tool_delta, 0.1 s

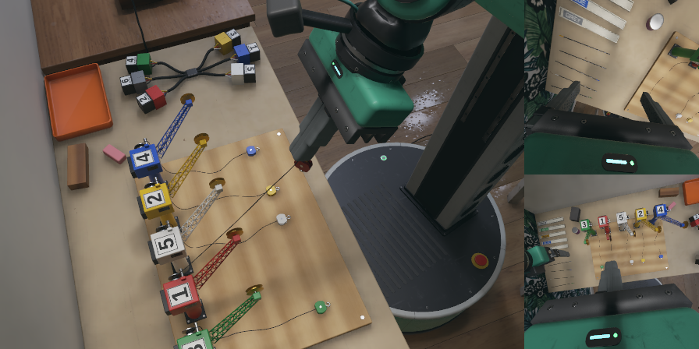R 37 408 272, -40 91 -14, -34 0 94, 0. L 72 607 23, 0 100 0, -55 0 84, 110. Camera 759, -1 86 51, 100 2 0

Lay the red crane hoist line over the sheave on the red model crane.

R476499507500500500500 L500500500500500500500
